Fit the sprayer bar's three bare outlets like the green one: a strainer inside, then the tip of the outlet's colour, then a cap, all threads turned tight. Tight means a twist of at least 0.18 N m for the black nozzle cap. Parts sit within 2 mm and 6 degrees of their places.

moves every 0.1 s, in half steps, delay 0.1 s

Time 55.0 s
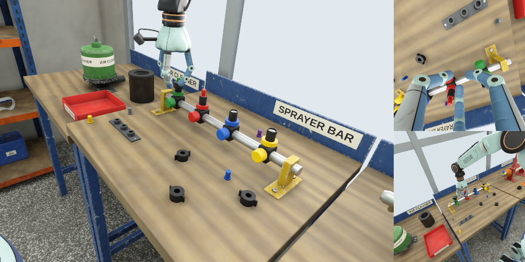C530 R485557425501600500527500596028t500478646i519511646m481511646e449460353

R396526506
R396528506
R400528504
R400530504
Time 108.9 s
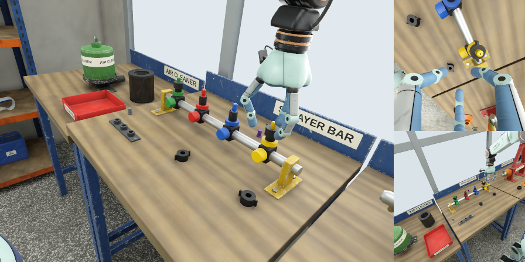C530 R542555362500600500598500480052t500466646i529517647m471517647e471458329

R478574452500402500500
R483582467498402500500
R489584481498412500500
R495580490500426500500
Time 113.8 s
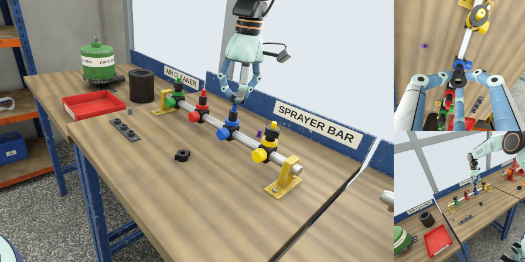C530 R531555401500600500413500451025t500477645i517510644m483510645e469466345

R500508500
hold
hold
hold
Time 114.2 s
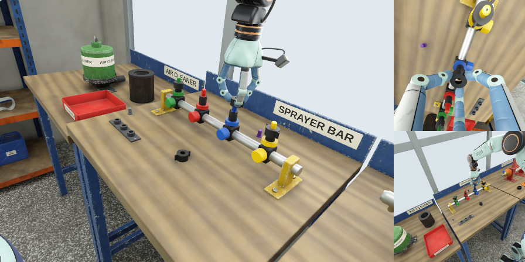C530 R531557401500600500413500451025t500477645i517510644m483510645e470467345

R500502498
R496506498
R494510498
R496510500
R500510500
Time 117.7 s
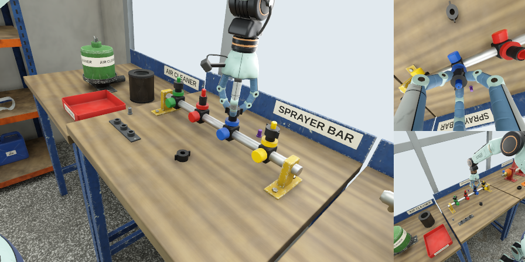C530 R531563401501600500533500594025t500479645i516511645m483510645e470468346

R498502498500604502500
R496502498500606502500
R496504498498606500500
R496504498498606500500
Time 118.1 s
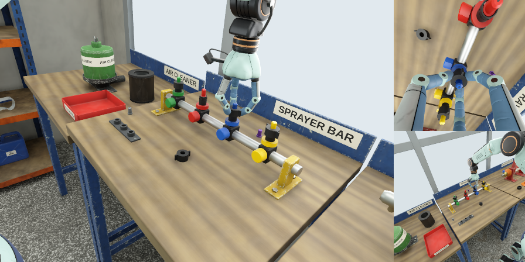C530 R531563401500600500590500543025t500479645i517511645m483511645e471468346

R496502498500608502500
R496502498500606502500
R496502500500604500500i477487486m522484485
R496504500500606500500
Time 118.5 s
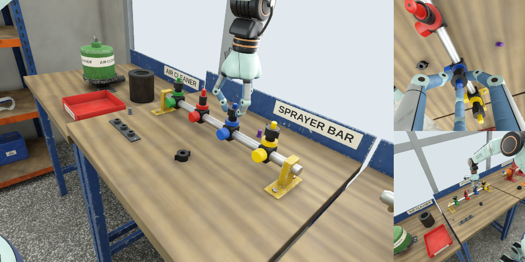C530 R531563401500600500594500466025t500479645i517511645m483511645e471468346

R496502500500606500500
R496502500500606500500
R496502502500606500500
R498502502500606502500
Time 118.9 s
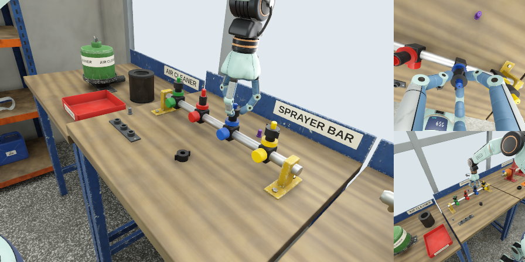C530 R530564401500600500542500409025t500479645i517510645m484511645e471468346

R498502502500604500500
R498504502500606500500
R498502502500604500500
R498502502500574500500
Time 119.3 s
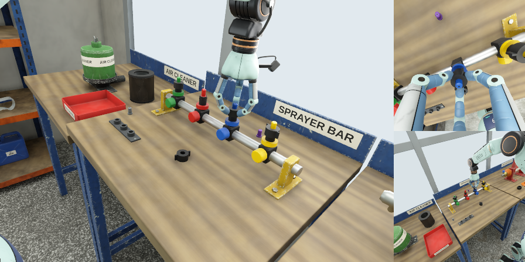C530 R530564401500600500465500406025t500478645i517510645m484510645e471468346

R500502502500532500500
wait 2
Rt500511495i484492492m515490492
Rt500503499i496498499m504497499
Rt500499500i501501500m499501500
Rt500497500i503502500m497502500
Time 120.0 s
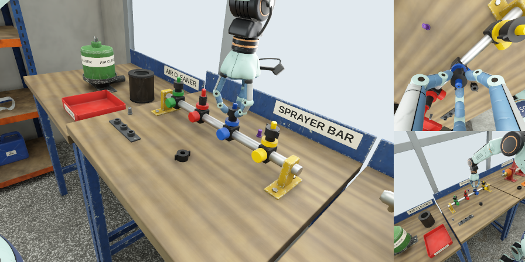C530 R530564401500600500444500417027t500477645i518511645m483511645e471468346

Rt500493500i506503500m493503500
R500502500t500489501i510505501m489505501
Rt500493501m489505501
Ri505503501m494503501
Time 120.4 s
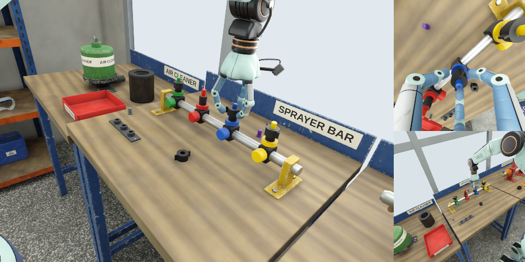C530 R530564401500600500444500417045t500468646i526515646m475515646e471468347

R500500500500488500500
R500500500500448500500t500499500
R500500500500410500500
R500500500502394500500
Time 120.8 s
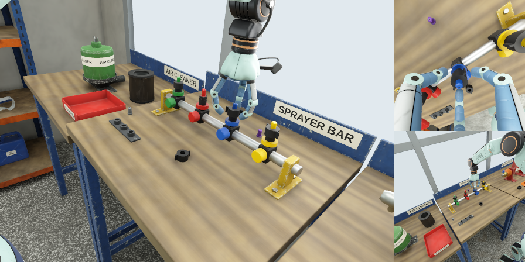C530 R530564401500600500467500405051t500467646i529517646m471517647e471468346

R500500500502394500500
R500500500500394500500
R500500500500392500500
R500500500500392500500
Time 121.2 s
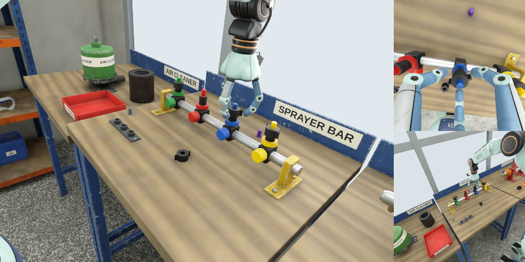C530 R530564401500600500545500411051t500466646i529517646m471517647e471468346

R500500500500392500500
R500500500500394500500
R500500500500392500500
R500500500500394500500
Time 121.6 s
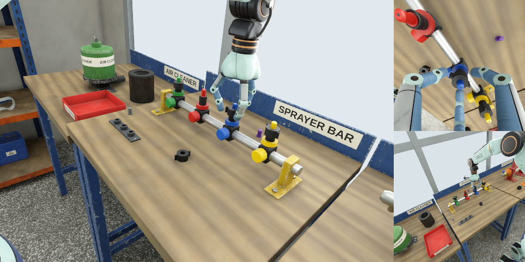C530 R530564401500600500596500471051t500466646i529517646m471517647e471468347

R500500500500392500500
R500500500500394500500
R500500500500392500500
R500500500500394500500
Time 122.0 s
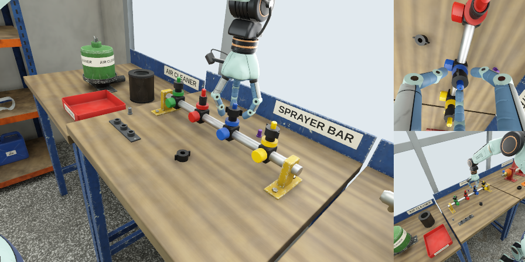C530 R530564401500600500587500549051t500466646i529517646m471517647e471468347

R500498500500394500500
R500498500500392500500
R500500500500392500500
R500502500500394500500
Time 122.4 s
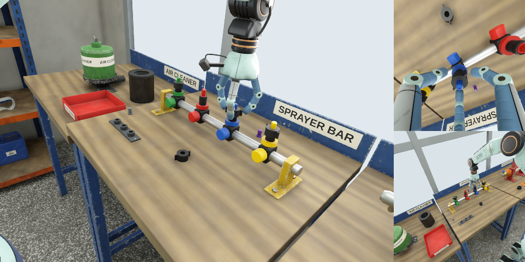C530 R530564401500600500525500597051t500466646i529517646m471517647e471468346

R500500500500394500500
R500500500500394500500
R500500500500392500500
R500500500500394500500
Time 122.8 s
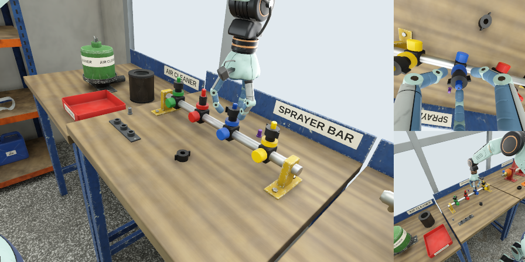C530 R530564401500600500448500585051t500466646i529517646m471517647e471468346

R500500500500392500500
R500500500500392500500
R500500500500408500500
R500500500500448500500
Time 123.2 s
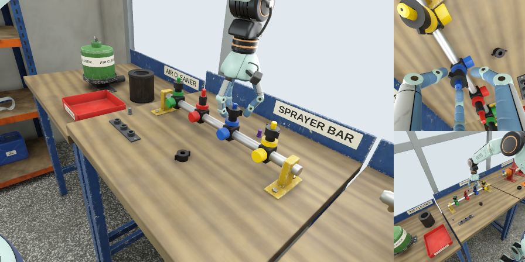C530 R530564401500600500403500523051t500466646i529517646m471517647e471468346

R500500500500482500500
hold
Rt500504500i496498500m504497500
hold
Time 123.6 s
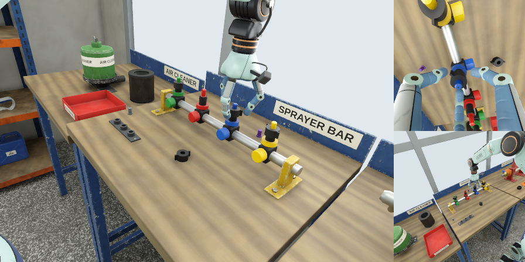C530 R530564401500600500400500508051t500466646i529517646m471517647e471468346

Rt500504500i496498500m504497500
Rt500504500i496498500m504498500
Rt500504500i496498500m504498500
Rt500501500i496498500m504498500
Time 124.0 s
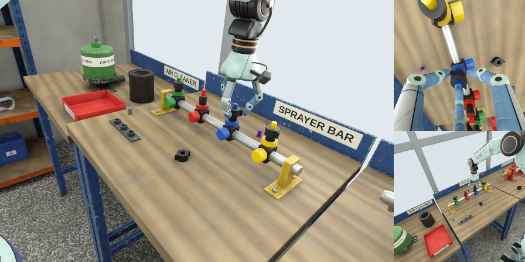C530 R530564401500600500400500508040t500471646i524514646m476514647e471468346

Rt500499500i496497500m504498500
Ri496497500m504498500
Ri496497500m504498500
Ri496498500m504497500
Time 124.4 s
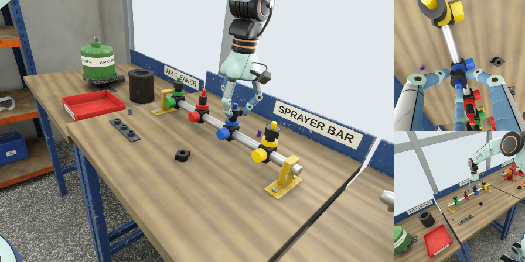C530 R530564401500600500400500508034t500471647i519511646m480512647e471468346

Rt500502499i498499499m502499499
Rt500510497i488493494m512493494
Rt500518493i479488487m521488487
Rt500521491i474485483m526485483
hold
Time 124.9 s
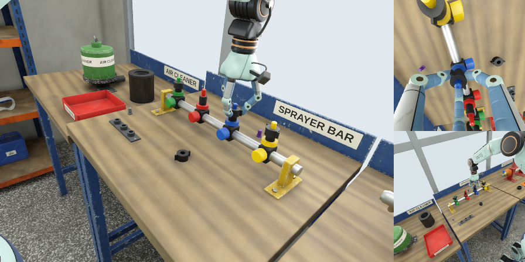C530 R530564401500600500400500508026t500477645i517510646m482509646e471468346

hold
R502498500500546500500t500516493m525488485
R502498500500592500500
R502498498500612498500
R500498498500614500500
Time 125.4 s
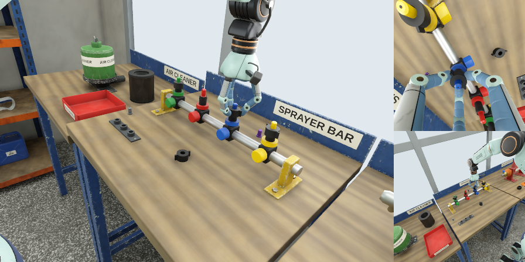C530 R530564401500600500408500539025t500477645i517510646m483509646e471468347

R500498498500612500500
R500498496500614500500
R500498496500614500500
R500498496500612502500
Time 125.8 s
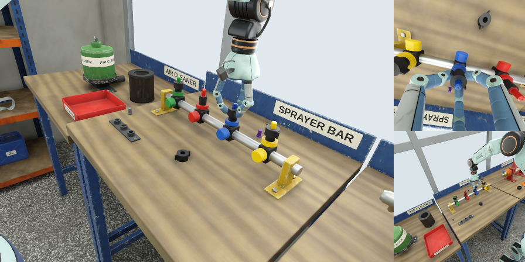C530 R530564401500600500468500595025t500477645i516510646m482509646e471468346

R498498496498612502500
R498498496498612500500
R498498496500614500500
R496498496500614500500
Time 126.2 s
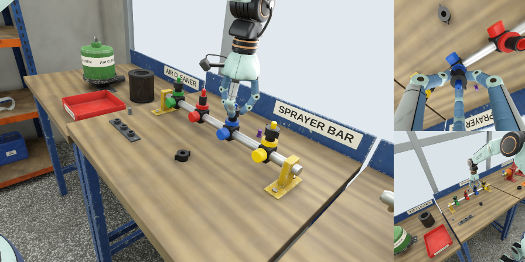C530 R531564401500600500548500588025t500478645i516510646m483509646e471469347

R496498498500612502500
R496498498500612502500
R496498498500614500500m526487484
R496498498498612500500
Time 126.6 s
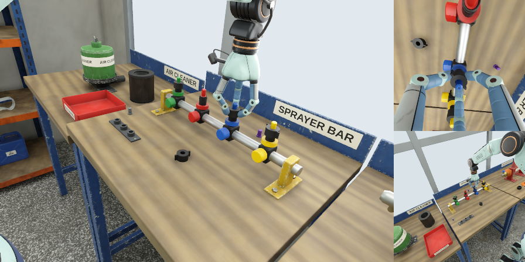C530 R531564401500600500597500522025t500478645i517511646m483510646e471469346

R496498500500612502500
R496498500500614502500
R496498500500614500500
R496498502500612500500
